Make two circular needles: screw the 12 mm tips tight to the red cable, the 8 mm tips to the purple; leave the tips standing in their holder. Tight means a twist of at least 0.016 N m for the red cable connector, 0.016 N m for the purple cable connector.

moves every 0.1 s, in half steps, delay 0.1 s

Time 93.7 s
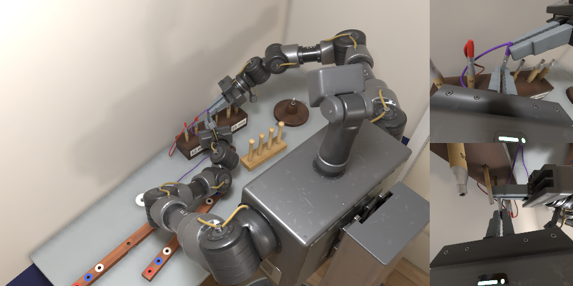C550 R498772516425557467541500409007e611713527 L497785519475518595597500526007e466759411

hold
hold
hold
L500500500500500500506
hold
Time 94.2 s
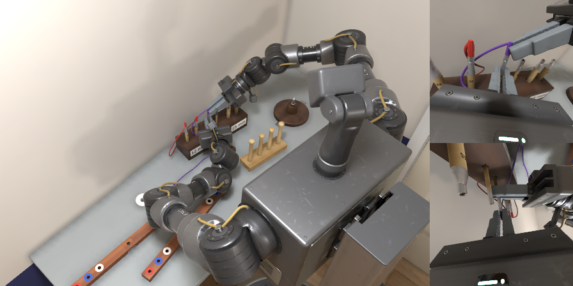C550 R498772516425557467541500409007e610713527 L497785519475518595597500526007e466759411

hold
hold
hold
L499490495
R500502500 L494478490
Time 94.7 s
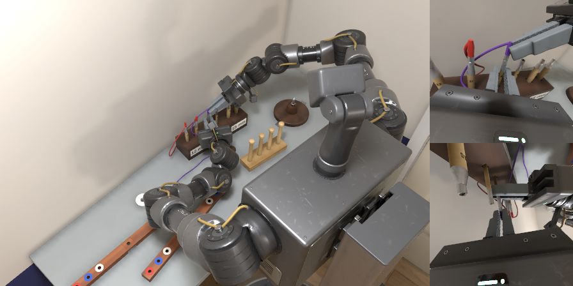C550 R498772516425557467541500409007e610713527 L497785519475518595597500526013e466759411

L489478503
L487490527
L485498547
L485500551
L495500536
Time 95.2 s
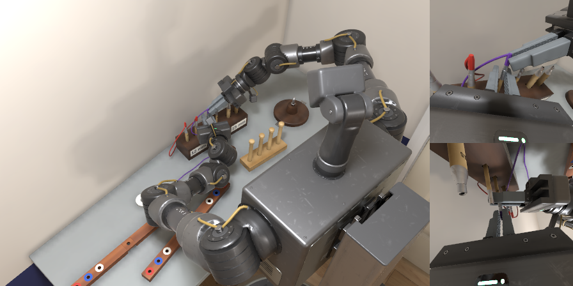C550 R498772516425557467540500408007e610713527 L495781522475518595597500526014e465757412

R501500498 L508500518
L517500491
L518500469
L515500453
L514500451
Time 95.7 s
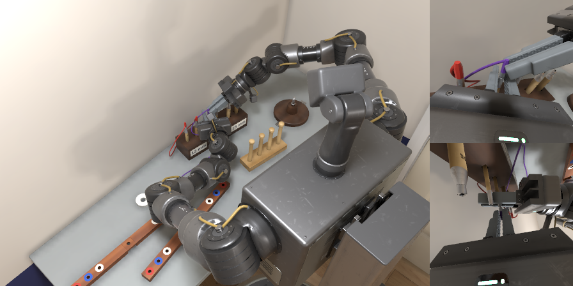C550 R499772516425557467541500409007e610713527 L496781524474518595597500526014e467757414

L506500462
R499498502 L493500480
L483500509
L482502531
L484500544
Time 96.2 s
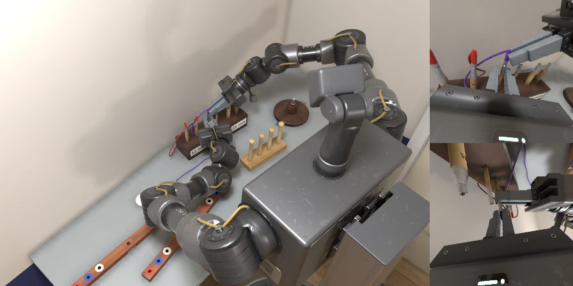C550 R498772516425557467540500409007e610713527 L496781518475518595597500526014e464758411

L485500547
L495500536
L507500520
L516500493
L518498469
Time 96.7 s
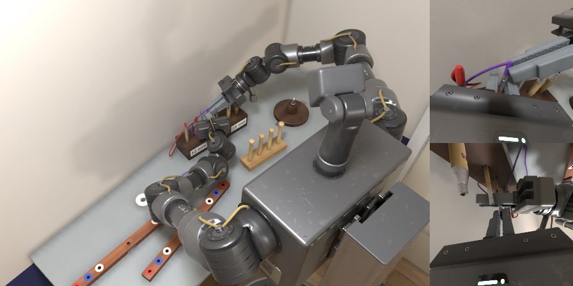C550 R499772516425557467540500409007e610713527 L495782527474518595597500526013e468757414

L515500453
L514500451
L512502463
hold
hold
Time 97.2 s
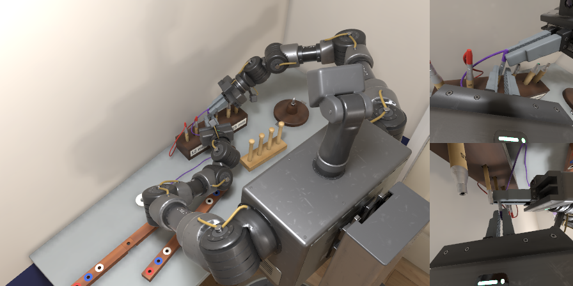C550 R499772516425558467541500409007e610713527 L498781518474518595597500526014e465758412

L503500499
R498500499
hold
hold
L497500498e493492500
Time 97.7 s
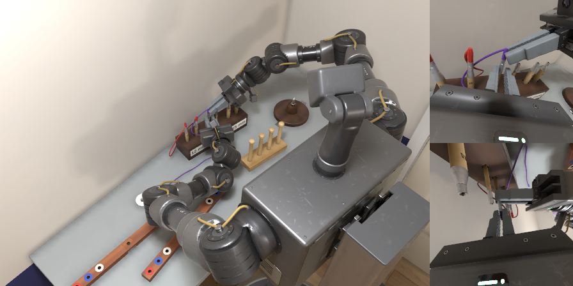C550 R499772516425557467541500409007e610713527 L498781517474518595597500526014e465758412

L489500496
L482500508
L482500527
L484498544
L485500551
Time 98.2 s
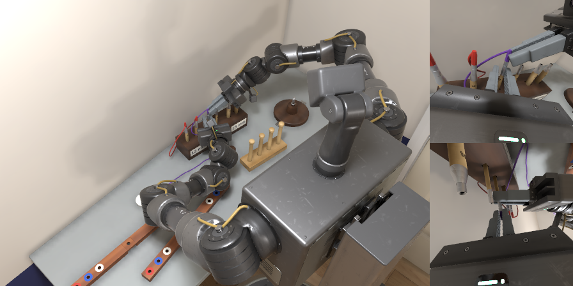C550 R498772516425557467540500408007e610713527 L495782520475518595597500526014e465756412

L493500540
L506498522
L516498496
L517498470
L516500456
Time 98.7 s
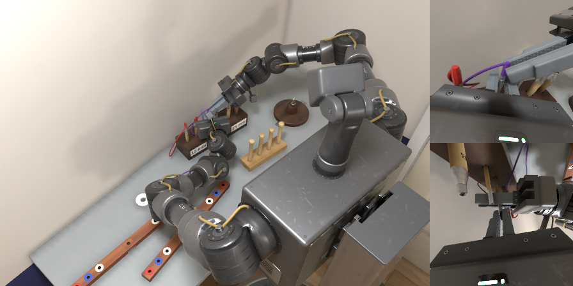C550 R499773516425557467541500409007e610713527 L496781526474518595597500526014e467756414

L514500451
L513502461
L507500479
hold
hold
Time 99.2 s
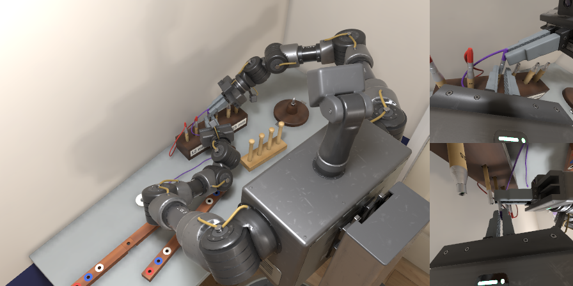C550 R499772516425558467541500409007e610713527 L498782518474518595597500526014e465757412

L503500499
hold
hold
L497500498
L488498498
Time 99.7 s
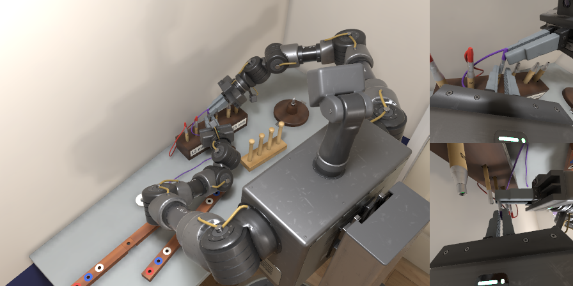C550 R499772516425557467541500409007e610713527 L498782517474518595597500526014e465757412

L482498511
L482500531
L484500544
L486500549
L495500536
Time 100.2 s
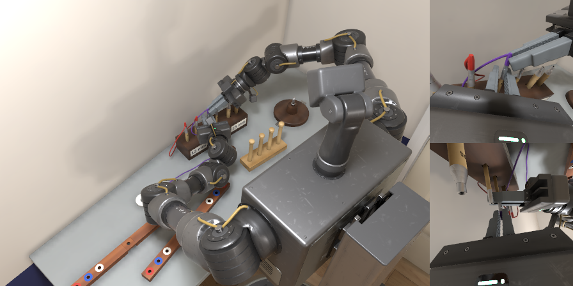C550 R498772516425557467540500408007e610713527 L495782523475518595597500526013e466756413

L509498521
L517500491
L516500468
L516500452
L515500449
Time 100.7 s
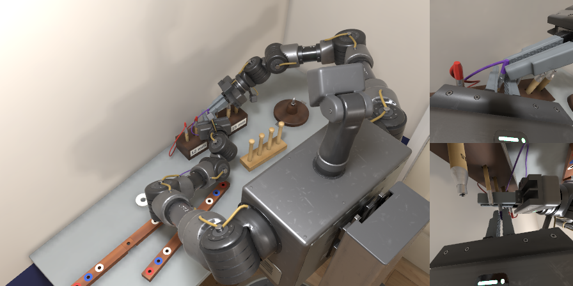C550 R499773516425557467541500409007e610713527 L496782525474518595597500526014e467756414

L506500462
L491500479
L483500506
L483500530
L486500545
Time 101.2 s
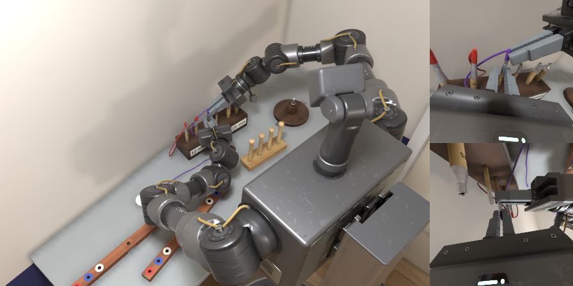C550 R498772516425557467540500408007e610713527 L496782519475518595597500526014e464757412

L486500549
L494500538
L509498521
L517500494
L516500472
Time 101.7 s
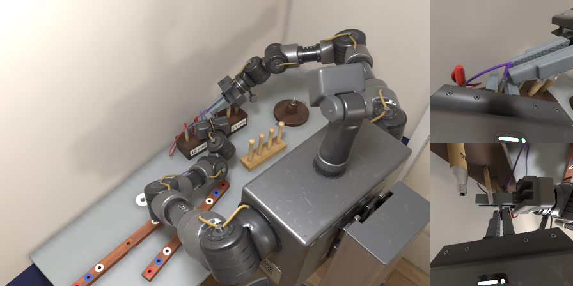C550 R498773516425557467540500409007e610713527 L495782527475518595597500526013e467756415

L514500460
L513498457
L507500467
R499502502 L501500482
R500504500 L497500494
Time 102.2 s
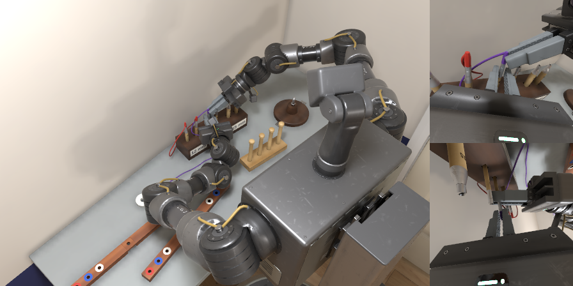C550 R499772516425557467541500409007e610713527 L497781519475518595597500526013e465757412

R500504500
hold
L498500499500500500497
hold
L500500500500500500497
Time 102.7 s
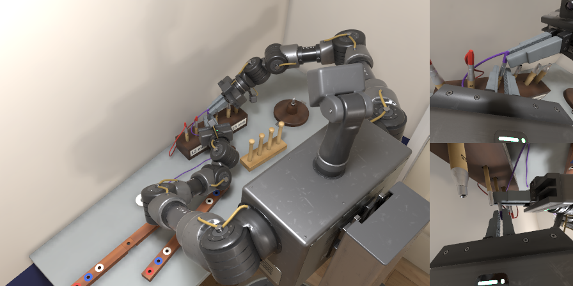C550 R498773516425557467540500409007e610713527 L497782519475518595597500526013e464757412

L500498500500500500497
hold
L500498500500500500497
hold
hold
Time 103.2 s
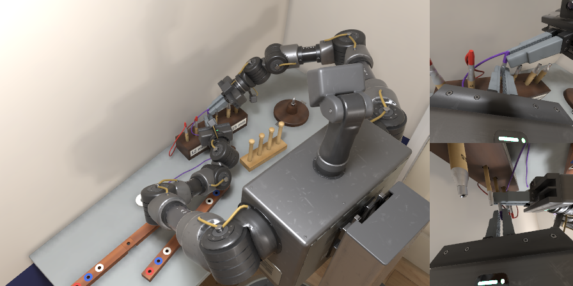C550 R498773516425557467540500409007e610713527 L497781519475518595597500526007e464757412

L500500500
R500500500500514500500
R501500498500530500500
R501500498500540500500
R501500498500542500500e520510498
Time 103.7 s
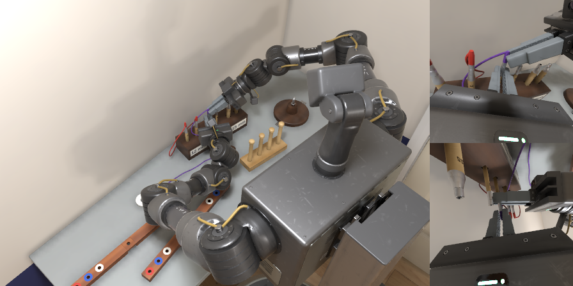C550 R499773516421557477528501404007e614715527 L497782519475518595597500526007e464757412

R499500497498542499500
R499500497497542501500
R499500497499530502500
R500500500500512500512 L499498502500500500512
R500500500
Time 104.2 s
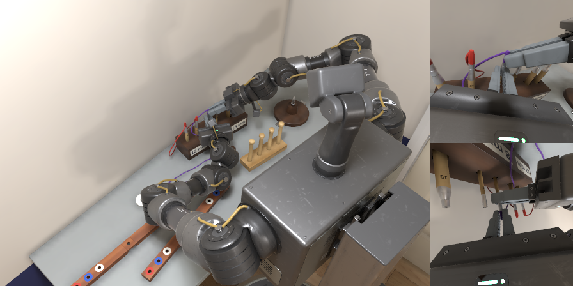C550 R499773516418557503497500400007e616717526 L497782518475518595597500526007e464757412

hold
hold
hold
L501500498
hold
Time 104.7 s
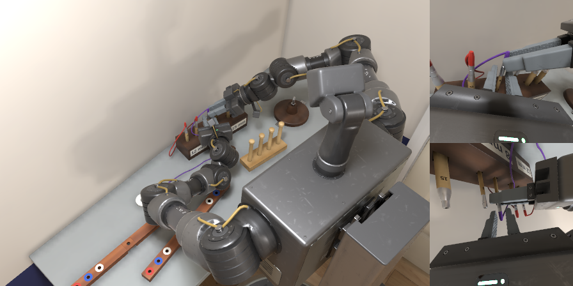C550 R499773516418557502497500400019e616717526 L497781519475518595597500526019e464757412

hold
hold
hold
hold
hold
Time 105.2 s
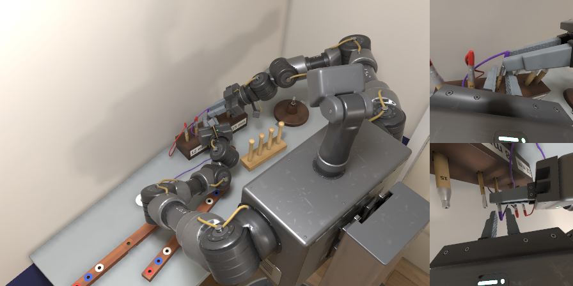C550 R499773516418557502498500400019e615717526 L497781519475518595597500526019e464757412

hold
R516484496508494498500 L504496481
R533470491516486496500 L505490459
R537462484532472493500 L498486435e471492486
R527464476544460491500 L485484422
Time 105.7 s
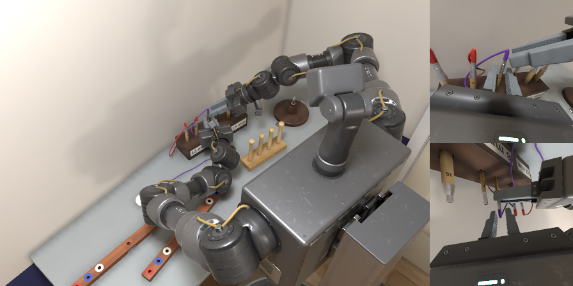C550 R501770515419558502502505400019e618715526 L497781515475518595597500526019e463757411

R511470472551454488500 L472490420
R501478470551450488521e478456506 L460494422498500499500
R493482468551450488500e465458505 L450496426494502499500
R488486468550448489500e459458504 L443494430491502499500
R484488468549446491500 L438496435489502498500
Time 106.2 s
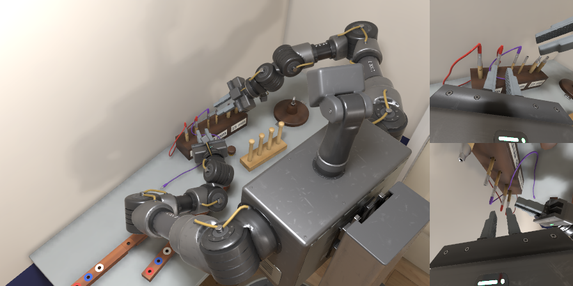C550 R505764509424565497540541418029e616705528 L491778496476520595597500525019e452755403

R479492467548446493500 L437496436489504498500
R478496466546446492500 L435498437488504498500e424450436
R476496465545446494500 L436498438487504499500e426440437
R473496466544444495500 L436500438485504498500e428430433
R473500466542442494500 L438500439485506498500e431420428
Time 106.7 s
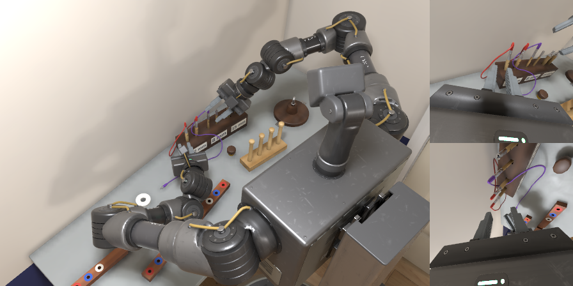C550 R500762501432572491571563467040e604697528 L475778480479530593598501522019e434745387

R471502467542442494500 L436502443481506496500
R469504466541440496500 L435506444479508497500e441400422
R467506465539440497500 L432508445476508498500e452406419
R467508465538440499500 L432512442474508497500
R467508465537440500500 L431510444474508497500e474424425
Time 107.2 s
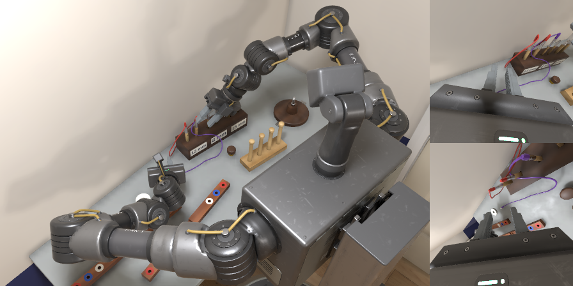C550 R492763492440579486574561528040e589691525 L460779466484544588599502516019e419724368

R467512465535438499500 L432512442474508497500
R464514466535438499500e430480474 L433512443474508497500
R463514465534436501500e431480472 L431510444475508495500
R463518465533436503500e433480468 L431510444475508495500
R463520465530434504500e434488467 L432510445474508497500e500470444
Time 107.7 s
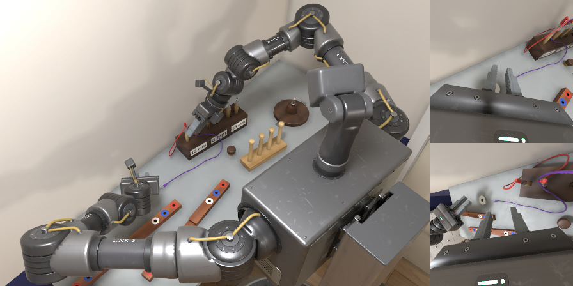C550 R483766482450584480541543581040e570685518 L441781450492563577600501509019e414704348

R461524464529434503500 L439510449476506498500
R461526464528434504500 L444508457479506497500
R461532464526436503500 L459506467485504498500
R460536465525434505500 L472504477489504498500
R458542464524434507500 L486502488
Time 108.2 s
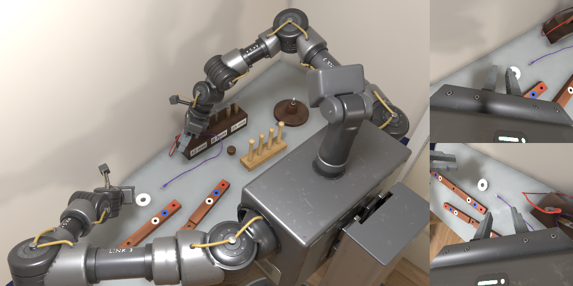C550 R473773473460588476488521597040e553685508 L428783439498576565600500504019e414701340

R458548464521434507500 L493500496497500501500
R459558463519436506500
R460566465518438508500
R465574468515448506500
R473574475510462506500
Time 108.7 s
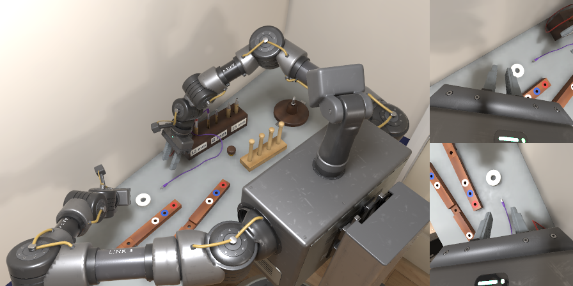C550 R463787465469591471437503578040e537693495 L426783438498577564600500503019e414700340

R480564482505480503500e470554471
R489548491e486546485
R496526495e494528494
hold
hold
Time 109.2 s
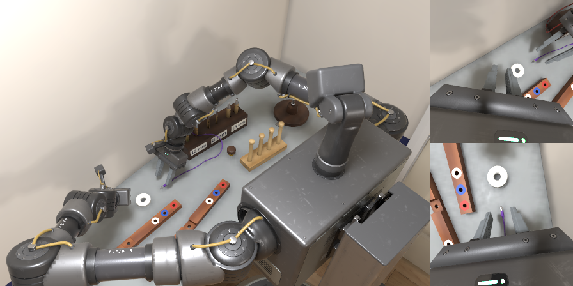C550 R459799461472591471428500569040e533702490 L426784438498577564600500503019e414700340

hold
hold
R502510501500510500486
R503520502500518500500
R504530500500520500500
R502530501500516500500
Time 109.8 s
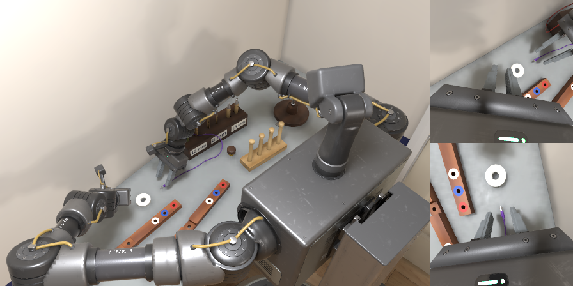C550 R459801461470591473432500573031e533703491 L426783438498577564600500503019e414700340

R502528501500510500500
R500522500
R501516498
R500510500
hold
